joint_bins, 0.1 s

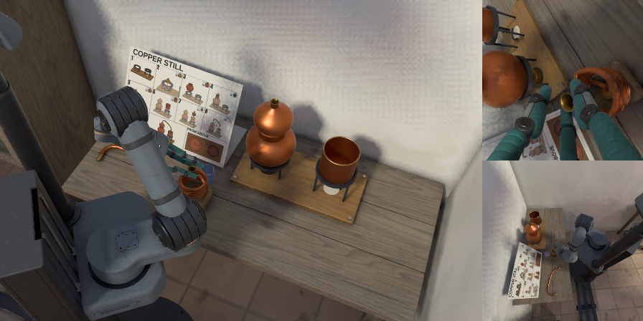R joints 2 -111 34 118 -64 72 -17, 310 273 900, 68 -11 -72, -51 -79 -36, 30. Torso joints 708. Base. Camera 171 -600 2121, 18 57 -80, 95 -30 1

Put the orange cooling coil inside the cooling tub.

127 129 125 128 128 130 125 40 128 128 128 128
